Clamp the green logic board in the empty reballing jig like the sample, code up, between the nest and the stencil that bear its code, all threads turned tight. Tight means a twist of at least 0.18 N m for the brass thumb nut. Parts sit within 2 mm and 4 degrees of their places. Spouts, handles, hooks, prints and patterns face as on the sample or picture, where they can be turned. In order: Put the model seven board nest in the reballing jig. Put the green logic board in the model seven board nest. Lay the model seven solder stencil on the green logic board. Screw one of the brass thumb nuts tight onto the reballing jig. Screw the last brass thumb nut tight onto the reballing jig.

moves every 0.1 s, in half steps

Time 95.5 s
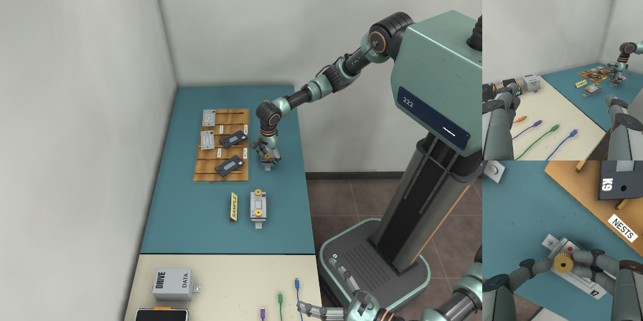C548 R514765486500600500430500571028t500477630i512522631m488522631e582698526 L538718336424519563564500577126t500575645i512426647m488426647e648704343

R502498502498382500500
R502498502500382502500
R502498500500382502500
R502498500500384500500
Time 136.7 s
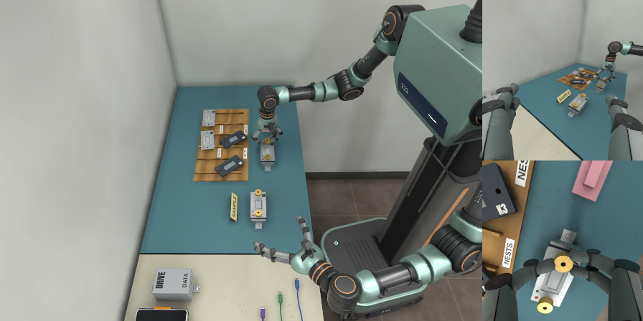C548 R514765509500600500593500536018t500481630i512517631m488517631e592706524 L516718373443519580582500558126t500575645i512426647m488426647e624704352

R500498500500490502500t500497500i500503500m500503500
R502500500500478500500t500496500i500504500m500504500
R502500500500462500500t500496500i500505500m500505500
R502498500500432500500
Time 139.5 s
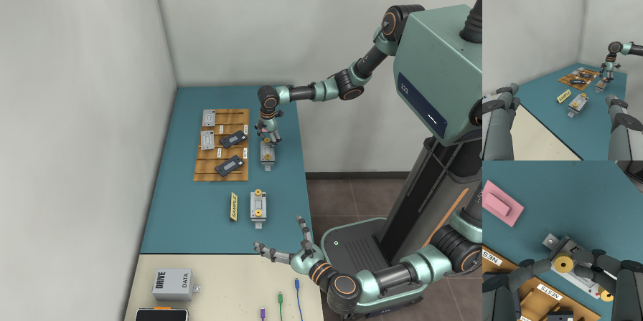C548 R514765510500600500572500431029t500476630i512523630m488523630e593706524 L515718373443519580582500558126t500575645i512426647m488426647e624704352

R500498498500384500500
R502498498500384500500
R502498500500392500500
R502498500500428500500
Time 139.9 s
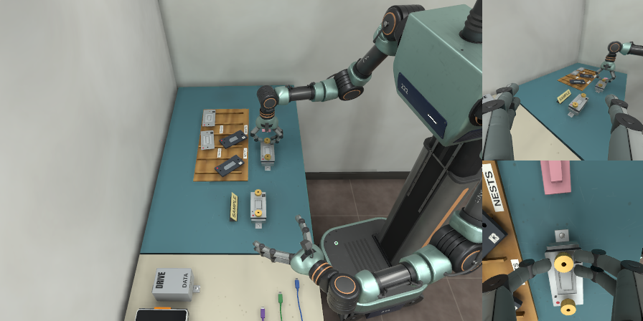C548 R514765509500600500600500501029t500476630i512523630m488523630e592706524 L515718373443519580582500558126t500575645i512426647m488426647e624704352

hold
hold
hold
Rt500506500i500495500m500495500
hold
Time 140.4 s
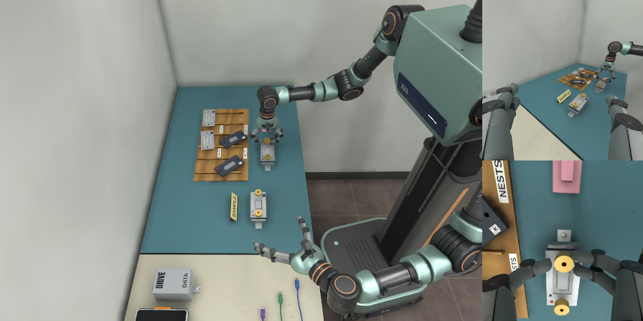C548 R514765509500600500600500506025t500479630i512521630m488521630e592706524 L515718373443519580582500558126t500575645i512426647m488426647e624704352

R502498500500502500500m500495500
R502498500500504500500t500503500i500495500m500495500
Rt500497500i500499500m500495500
R502498502500506500500t500501498i500498499m500498499
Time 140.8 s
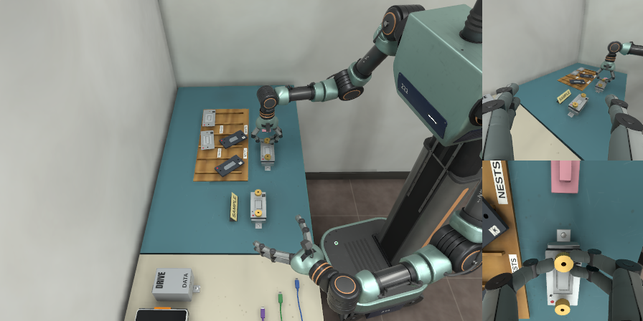C548 R514765509500600500600500504020t500480630i512518631m488517631e592706524 L516718373443519580582500558126t500575645i512426647m488426647e624704352

R502498502500518502500t500509494i500492496m500492496
R500498502500536502500t500517489i500487492m500488492
R500498500500570500500t500513493i500490495m500489494
R500498500500598500500t500513493i500488495m500487494
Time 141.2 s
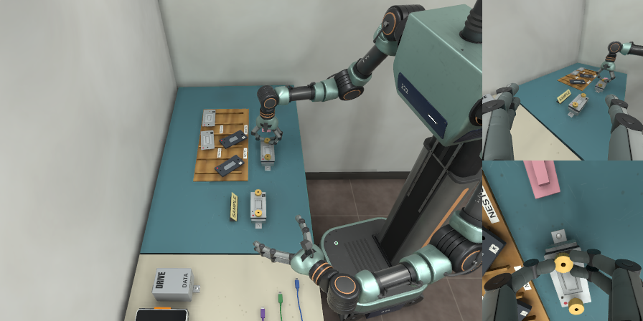C548 R514765509500600500595500468017t500482628i512517630m488517631e593706524 L516718373443519580582500558126t500575645i512426647m488426647e624704352

R502498500500614500500t500514493i500487494m500486493
R502498500500616500500t500516491i500486493m500485492
R502498500500618500500t500518489i500484491m500483490
R502498500500616500500i500483491
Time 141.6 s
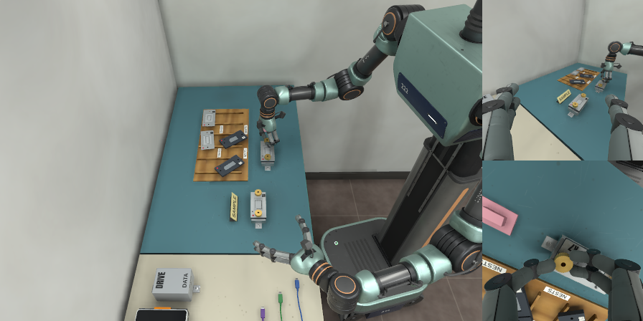C548 R514765510500600500542500409017t500482629i512517630m488517631e593706524 L515718373443519580582500558126t500575645i512426647m488426647e624704352

R502498500500618500500
R502498500500618500500
R502498500500616500500
R502498500500616500500
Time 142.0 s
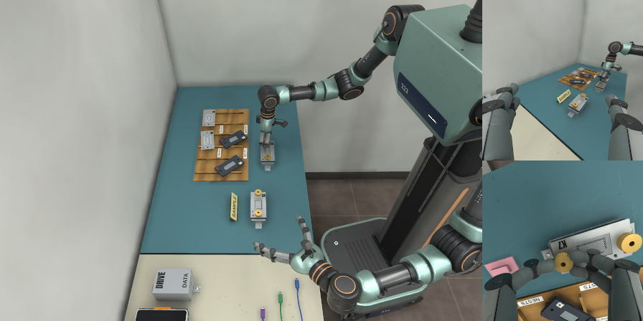C548 R515765510500600499462499407017t500482629i512517631m488516631e593706525 L516718373443519580582500558126t500575645i512426647m488426647e624704352

R502498500502618500500
R502498500502618500500
R502498500500618500500
R502500500500618500500
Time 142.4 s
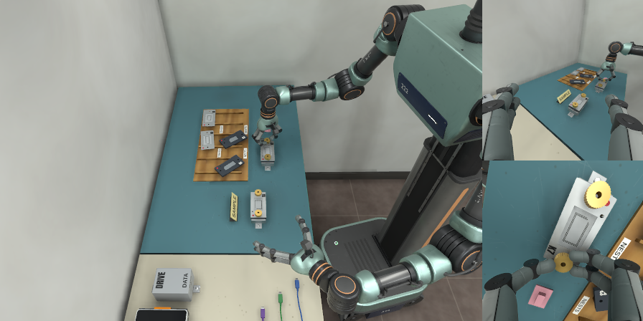C548 R515765509500600499406499466017t500482629i512516631m488516631e593706525 L515718373443519580582500558126t500575645i512426647m488426647e624704352

R502500500500618498500
R502498498500618498500
R502498498500618500500
R502500498500618500500
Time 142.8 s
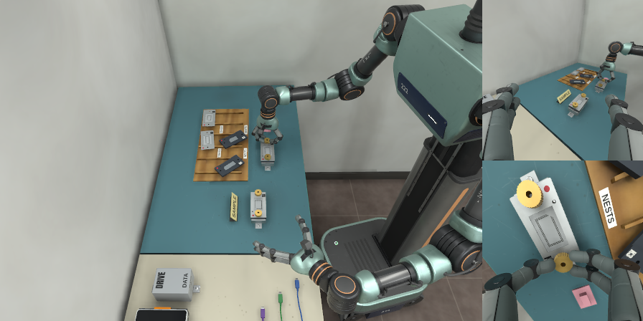C548 R515765509500600500411500546017t500482629i512516631m488516631e593706524 L515718373443519580582500558126t500575645i512426647m488426647e624704352

R500500498500616500500
R500500500500618498500
R500498500500620498500
R500498500500618500500
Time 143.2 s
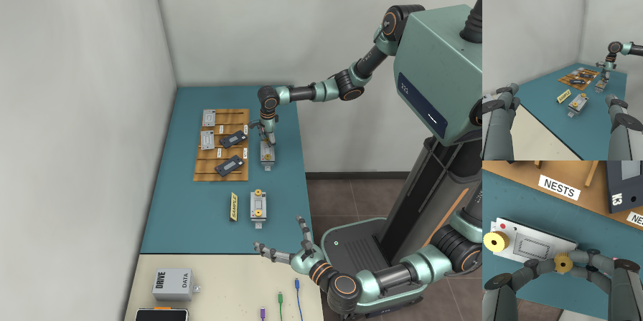C548 R515765509500600500475500597017t500482629i512516631m488516631e593706524 L516718373443519580582500558126t500575645i512426647m488426647e624704352

R500500500500618500500m500482489
R500498500500618500500
R500498500498620500500
R500500500498618500500
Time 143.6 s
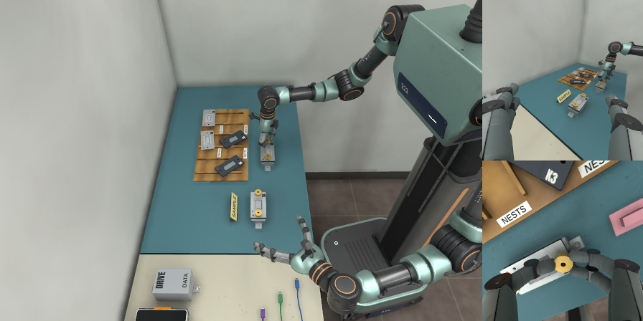C548 R514765509500600500554500584017t500482629i512516631m488516631e593706524 L515718373443519580582500558126t500575645i512426647m488426647e624704352

R500498500500616500500
R500498500500612500500
R500498500500572500500
hold
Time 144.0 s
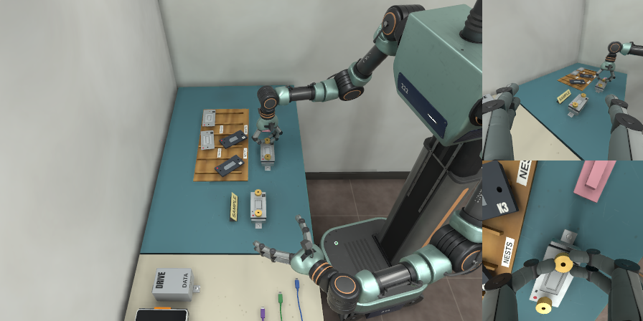C548 R514765509500600500593500537017t500482629i512517631m488516631e593706524 L516718373443519580582500558126t500575645i512426647m488426647e624704352

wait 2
Rt500510496i500491496m500490495
Rt500499500i500499500m500499500
R500498500498496500500t500498500i500501500m500501500
R500500500498490500500t500497500i500503500m500503500
R502500500500478500500t500496500i500504500m500504500
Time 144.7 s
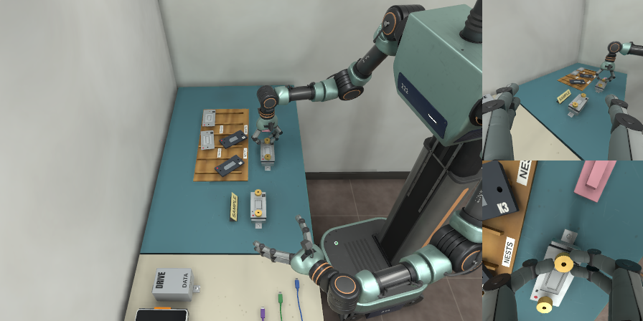C548 R514765509500600499592500539021t500480629i512518631m488518631e592706524 L516718373443519580582500558126t500575645i512426647m488426647e624704352

R502498500500462502500t500496500i500504500m500504500
R502498500500432502500t500498500
R504498502500402500500t500499500m500502500
R504498500500386500500m500501499
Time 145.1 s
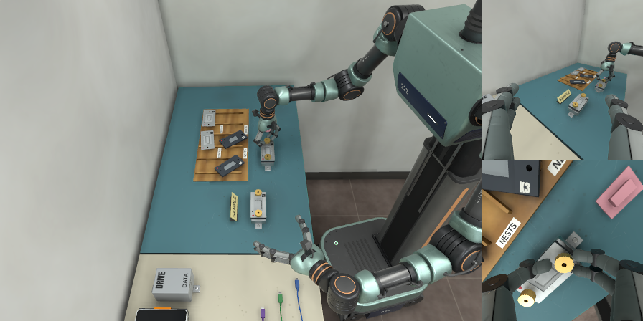C548 R514765509500600500566500576028t500477629i512522631m488522631e593706524 L515718373443519580582500558126t500575645i512426647m488426647e624704352

R502498500500384500500
R502498500500382502500
R504498500500382502500
R504498500500384500500
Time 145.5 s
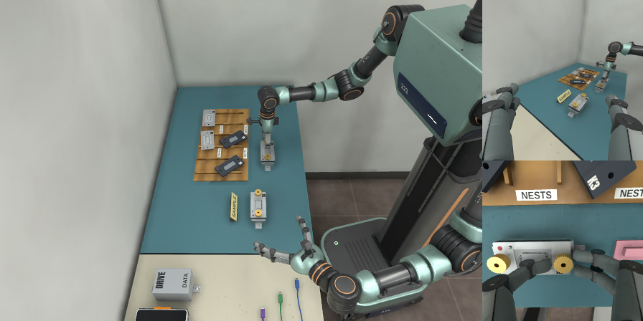C548 R514765509500600500489500599028t500477629i512522631m488522630e593706524 L515718373443519580582500558126t500575645i512426647m488426647e624704352

R502498500500384500500
R502498500500382500500
R502500502500382500500
R502498502500382500500
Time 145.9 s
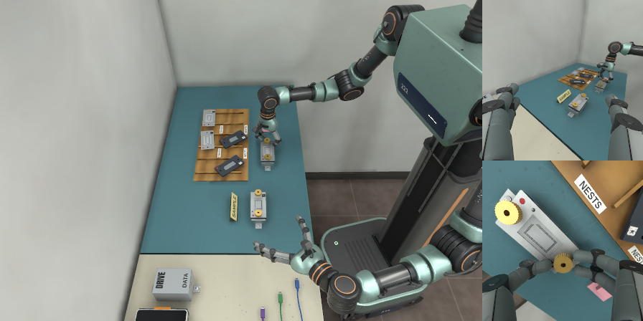C548 R515765509500600500419500559028t500477629i512522631m488522630e593706524 L515718373443519580582500558126t500575645i512426647m488426647e624704352

R502498502500382500500
R502498502498380502500
R502498502498382500500
R502498502500384500500
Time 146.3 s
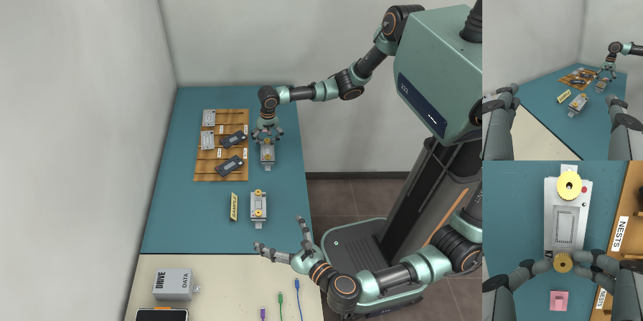C548 R515765509500600499400500490028t500477629i512522631m488522630e593706524 L515718373443519580582500558126t500575645i512426647m488426647e624704352

R502498500500384502500
R502498500500384502500
R500498500500384500500
R500498500500384500500
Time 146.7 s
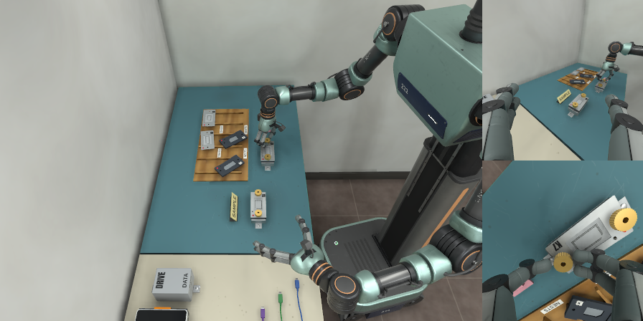C548 R515765510500600500448500415028t500477629i512522631m488522630e593706524 L516718373443519580582500558126t500575645i512426647m488426647e624704352

R500498500500382500500
R502498502500382500500
R502498500500382500500
R502498500500382502500
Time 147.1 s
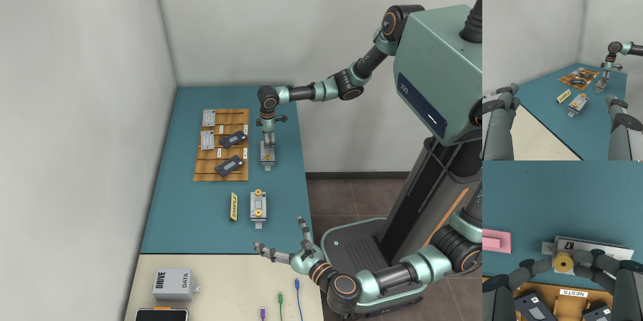C548 R514765510500600500528500404028t500477629i512522631m488522630e593706524 L515718373443519580582500558126t500575645i512426647m488426647e624704352

R500498500500384502500
R500498500500384500500
R500498500500382500500
R502498500500380500500
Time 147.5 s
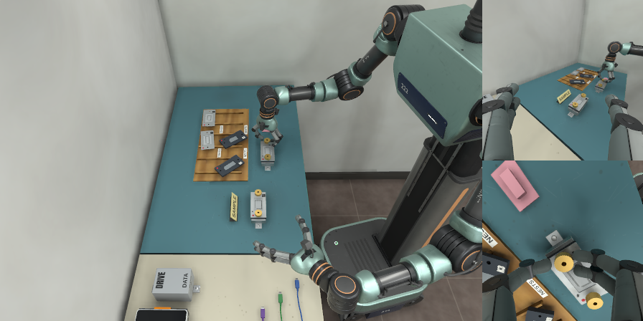C548 R514765509500600500589500455028t500477629i512522631m488522630e592706524 L516718373443519580582500558126t500575645i512426647m488426647e624704352

R502498500500390500500
R502498500500428500500
hold
R502498500500494500500
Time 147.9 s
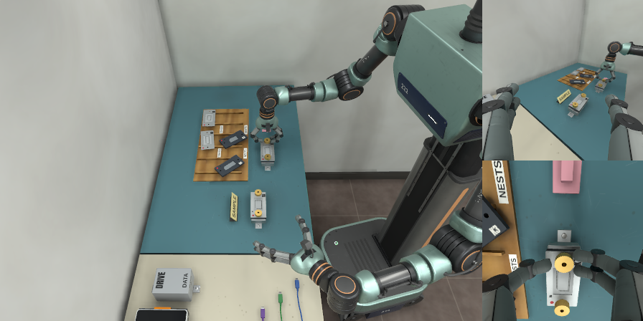C548 R514765509500600500600500506028t500477629i512522631m488522630e592706524 L515718373443519580582500558126t500575645i512426647m488426647e624704352

hold
hold
R502500500500502502500t500505500i500495499m500496500
Rm500495500
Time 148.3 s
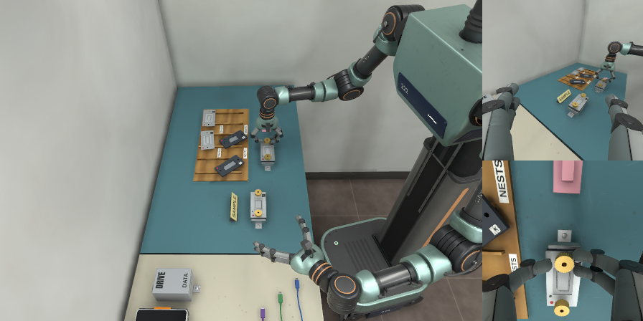C548 R514765509500600500600500506024t500479629i512520631m488521630e592706524 L515718373443519580582500558126t500575645i512426647m488426647e624704352

R504498500500502500500t500505500i500495499
R502496500500504500500i500495500m500495500
Rt500498500i500501500m500495500
R502498500500506500500t500499500i500499500m500499500
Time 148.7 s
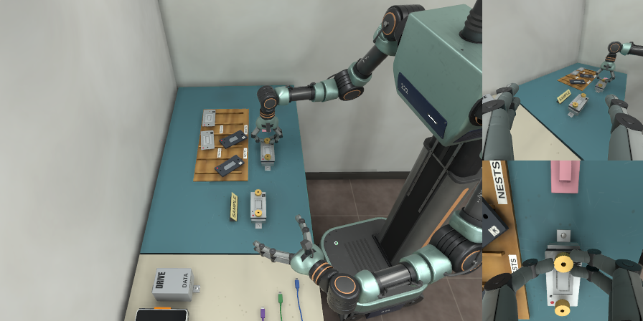C548 R514765509500600500600500504020t500480630i512518631m488517631e593706524 L516718373443519580582500558126t500575645i512426647m488426647e624704352

R502498500500518500500t500507496i500494497m500494497
R500498502500536500500t500514492i500488494m500490494
R500498502500570500500t500512493i500490495m500491495
R500498502500598500500t500512493i500489494m500489494
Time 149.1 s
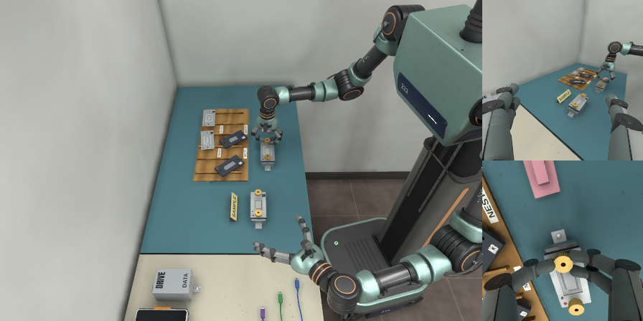C548 R514765509500600500595500469018t500482629i512517630m488516631e593706524 L515718373443519580582500558126t500575645i512426647m488426647e624704352

R500498502500614500500t500514492i500487493m500488493
R502498502500616500500t500516490i500486492m500486492
R502498502500616500500t500517489i500484491m500484491
R502498500500618500500
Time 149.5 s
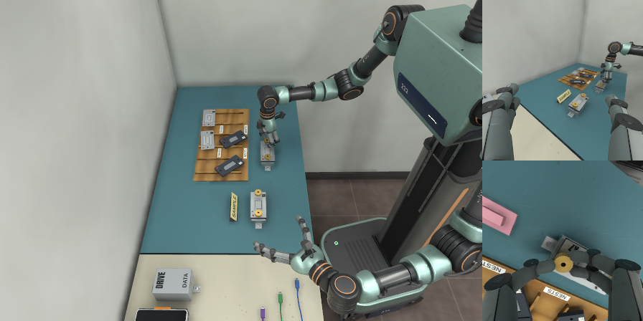C548 R514765510500600499542499409017t500482629i512517630m488517631e593706524 L515718373443519580582500558126t500575645i512426647m488426647e624704352

R502498500502618500500
R502498500502618500500
R502498500500618500500
R502498500500618500500
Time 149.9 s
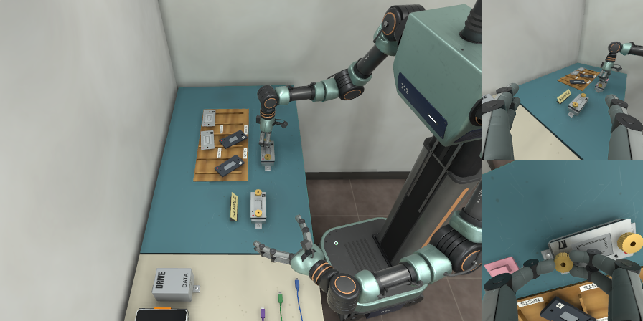C548 R515765510500600500472500404017t500482629i512517630m488516631e593706524 L516718373443519580582500558126t500575645i512426647m488426647e624704352

R502498500500618500500
R502498500500616500500
R502498500500616500500
R502498500500618498500t500515490i500486492m500486491
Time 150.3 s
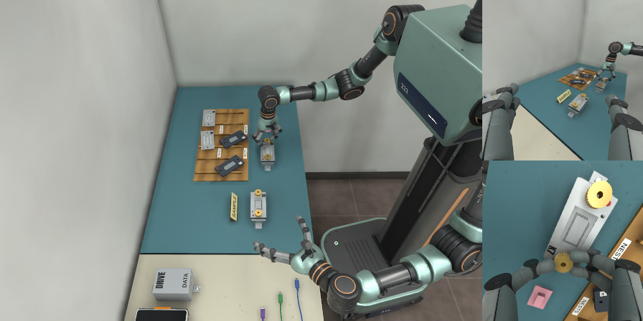C548 R515765509500600499406499466017t500482629i512517630m488516631e593706525 L516718373443519580582500558126t500575645i512426647m488426647e624704352

R502498500500620498500t500517489i500484491m500484490
R502498498500618498500
R500498498500616500500
R500498498500616500500
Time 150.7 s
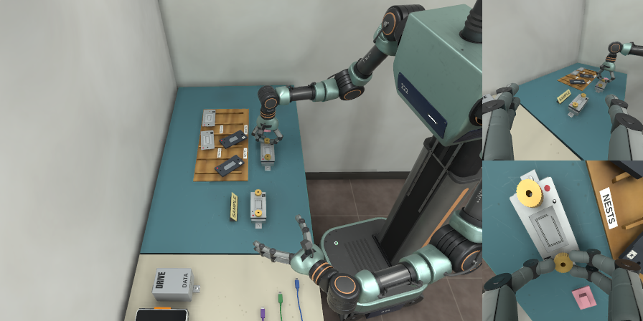C548 R515765509500600499412500547017t500482629i512517630m488516630e593706524 L516718373443519580582500558126t500575645i512426647m488426647e624704352

R500498498500620500500t500515490i500486492m500486491
R500498500500618498500t500517489i500484491m500484490
R500498500500618498500
R500498500500618500500
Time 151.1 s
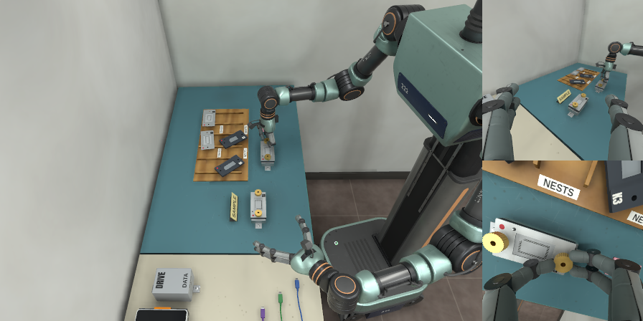C548 R515765509500600500475500597017t500482629i512517630m488516630e593706524 L516718373443519580582500558126t500575645i512426647m488426647e624704352

R500498500500616500500
R500498500500618500500
R500498500500618500500
R500498500500620500500
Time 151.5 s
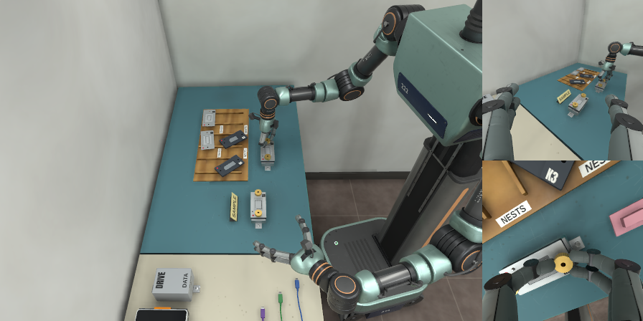C548 R514766509500600500555500584017t500482629i512517630m488516630e593706524 L516718373443519580582500558126t500575645i512426647m488426647e624704352

R500498500498618500500
R500498500498608500500
R500498500500570500500
R500498500500530500500
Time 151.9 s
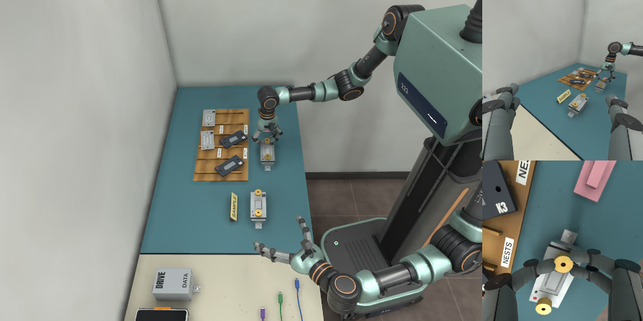C548 R514766509500600500593500536017t500482629i512517630m488516630e593706524 L516718373443519580582500558126t500575645i512426647m488426647e624704352

hold
hold
Rt500513493i500488494m500487493
R500498500500496500500t500505498i500496498m500495498
R500498500500494500500t500499500i500501500m500501500
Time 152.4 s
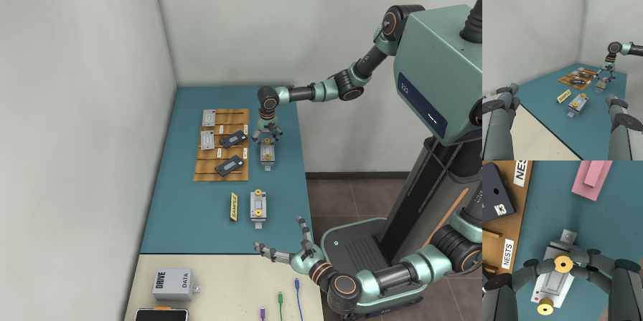C548 R514766509500600500594500535018t500482629i512517630m488517631e592706524 L516718373443519580582500558126t500575645i512426647m488426647e624704352

R500498500500490502500t500498500i500502500m500502500
R502498500500478502500t500496500i500503500m500503500
R504498502500462500500t500496500i500504500m500504500
R504498502500430500500
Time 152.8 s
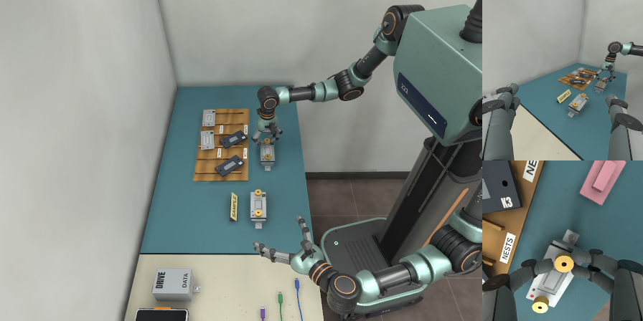C548 R514765509500600500587500549024t500478629i512520631m488520631e593706524 L515718373443519580582500558126t500575645i512426647m488426647e624704352

R502498500500402500500
R502498500500388500500
R502498500500384500500
R504500500500382500500
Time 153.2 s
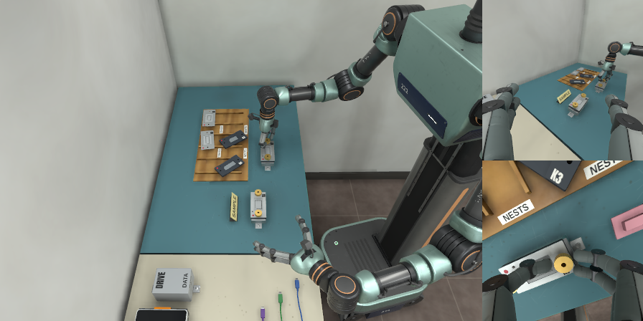C548 R514765509500600500531500595028t500477629i512522631m488522631e593706524 L515718373443519580582500558126t500575645i512426647m488426647e624704352

R504500500500382500500
R504498500498384500500
R502498502498384502500
R502498502500384502500
